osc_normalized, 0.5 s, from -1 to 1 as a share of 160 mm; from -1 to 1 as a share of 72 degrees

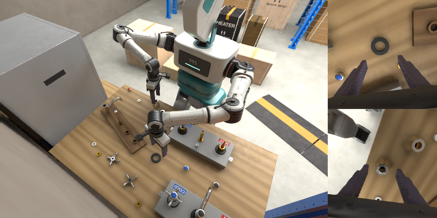R 312 -147 75, -1 0 -100, 93 36 0, 68. L 565 110 76, -1 0 -100, -14 -99 0, 76. Base. Camera 820 395 870, -46 -43 -78, -66 75 -3

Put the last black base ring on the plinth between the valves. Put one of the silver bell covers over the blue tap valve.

[-0.002, -0.003, -0.009, 0.000, 0.000, 0.000, -0.06, 0.149, -0.001, -0.256, 0.000, 0.000, 0.000, -0.19, 0.000, 0.000, 0.000]
